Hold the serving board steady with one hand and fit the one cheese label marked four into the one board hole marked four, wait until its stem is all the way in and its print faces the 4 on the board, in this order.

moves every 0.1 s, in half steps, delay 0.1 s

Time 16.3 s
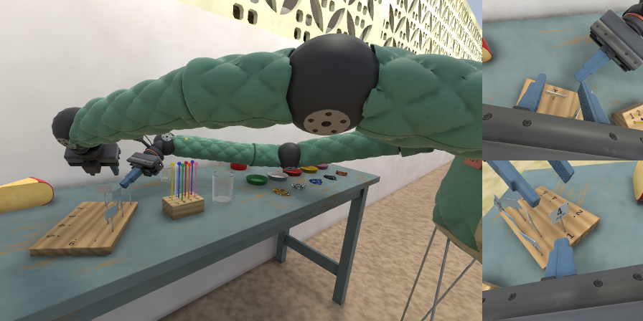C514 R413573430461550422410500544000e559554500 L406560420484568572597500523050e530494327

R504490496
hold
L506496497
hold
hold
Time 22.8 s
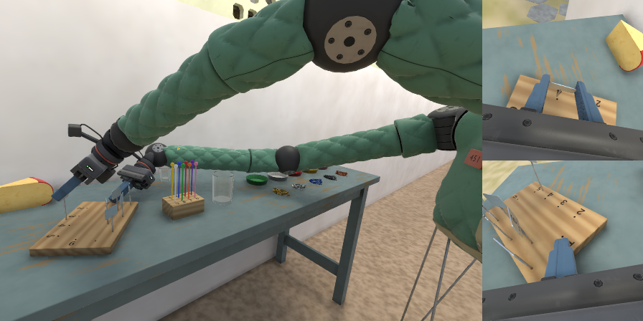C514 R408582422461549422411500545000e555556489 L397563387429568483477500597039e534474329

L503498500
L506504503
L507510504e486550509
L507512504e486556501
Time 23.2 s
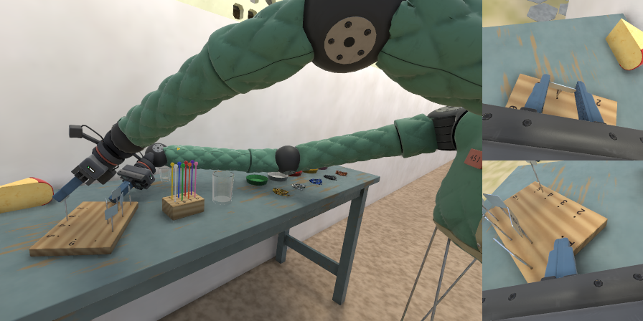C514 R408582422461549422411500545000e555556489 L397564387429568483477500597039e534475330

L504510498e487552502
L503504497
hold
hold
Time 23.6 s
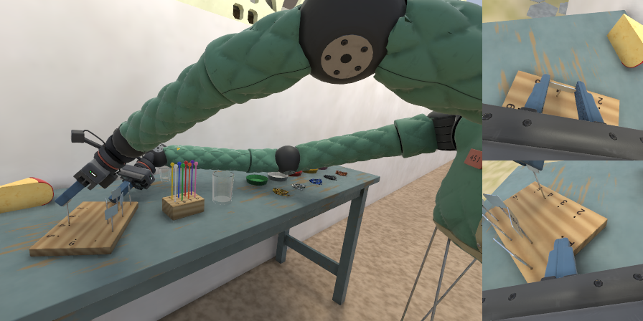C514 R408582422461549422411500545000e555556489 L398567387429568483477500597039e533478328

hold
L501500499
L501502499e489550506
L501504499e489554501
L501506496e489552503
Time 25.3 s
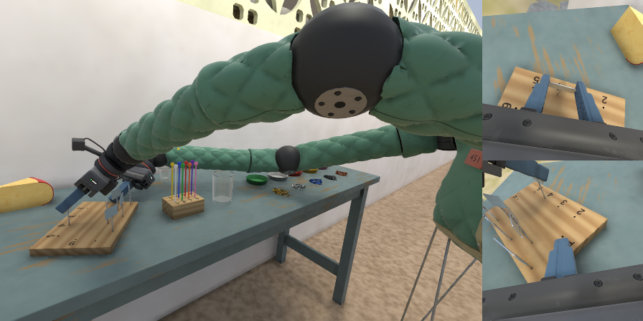C514 R408582422461549422411500545000e555556489 L398571388429568483477500597039e531488322

hold
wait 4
L501500499
L503498497500500500517e495536512
L504498498500500500500e493540510
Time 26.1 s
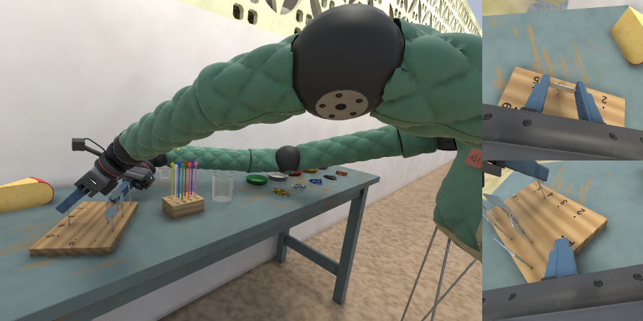C514 R408582422461549422411500545000e555556489 L398572388429568483477500597039e531489322

hold
hold
L504492498
L511472499
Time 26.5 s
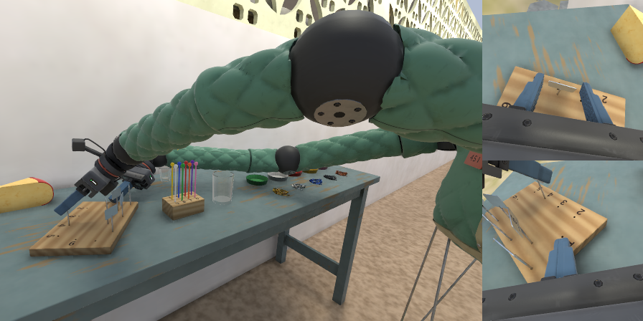C514 R408582422461549422411500545000e555556489 L398572388429568483477500597056e530490321

L523450502500500500534
L534424504
R506500500 L540408507
R507488507 L540402507e511454497
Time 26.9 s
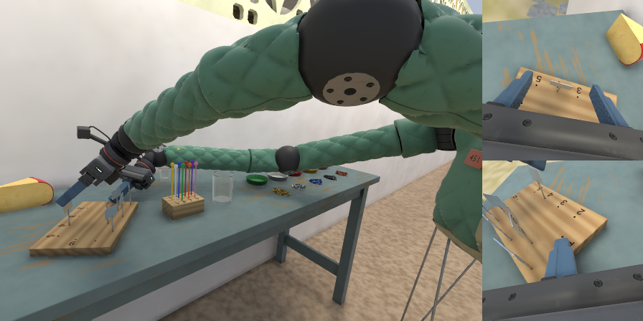C514 R408582422461549422411500545000e555556490 L402562389429568483477500597090e532483317

R511472515 L537416507
R516448528 L529434507
R523432537500500500540 L520458502
R522420539500500500540 L510480498
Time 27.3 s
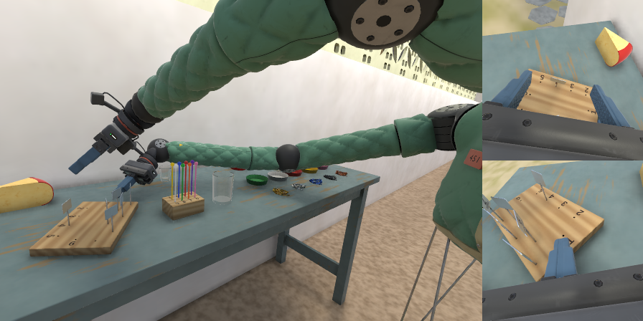C514 R410577425461550423411500545000e556555494 L409544391429568483477500597090e536470313

R518420530500500500540 L504492498
R515426525500500500540
R514440521500498500540 L501498496
R511452515500498500540
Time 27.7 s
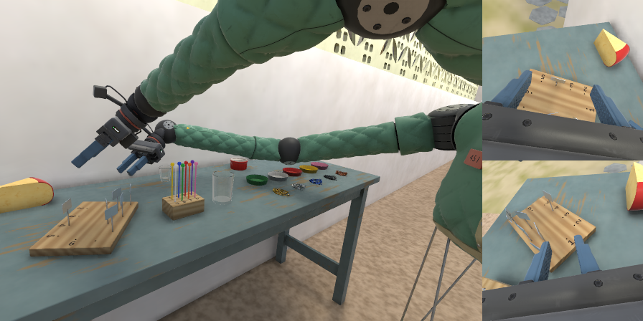C514 R414561433461550423411501545043e559549504 L410542391429568483477500597090e536468312

R509472508500500500526 L503496497
R506484503
R503492500
hold
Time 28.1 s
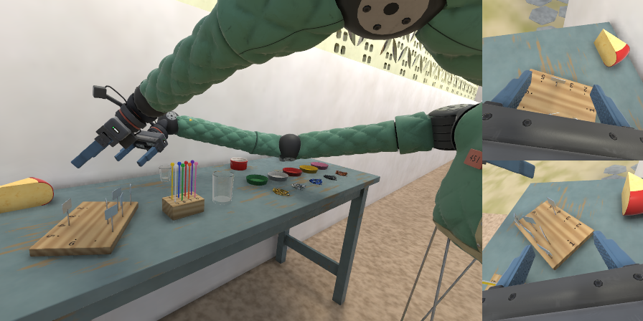C514 R415555435461550422411501545090e559546506 L410542391429568483477500597090e536468312

hold
hold
L504496498
hold
hold
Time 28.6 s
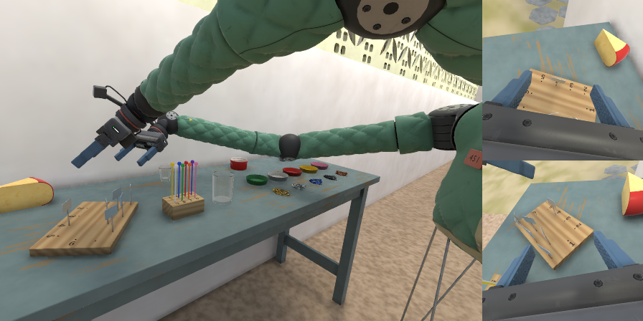C514 R415554435461550422411501545090e559546506 L410542391429568483477500597090e536468312

hold
hold
hold
hold
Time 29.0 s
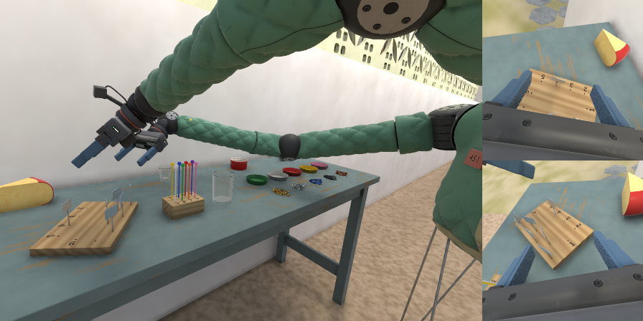C514 R415555435461550422411501545090e559546506 L410542391429568483477500597090e536468312

hold
hold
hold
hold
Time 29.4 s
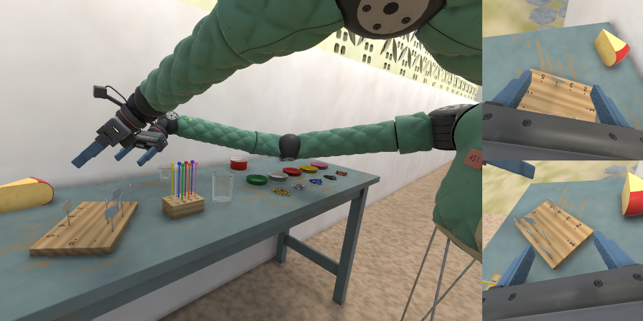C514 R415555435461550422411501545090e559546506 L410542391429568483477500597090e536468312

done
